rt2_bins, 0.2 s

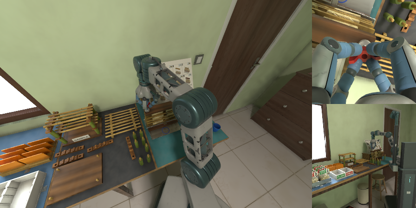R 394 436 252, 0 0 -100, -34 94 0, 16, tips 0 -18 156, 19 0 157, 0 18 156, -17 0 156. Base. Head 25 45. Camera 14 197 708, 64 30 -71, 42 -91 0

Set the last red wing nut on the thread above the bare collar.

0 129 129 125 128 128 108 252 128 128 128 128 128 128 129 128 127 128 128 128 128 128 128 128 128
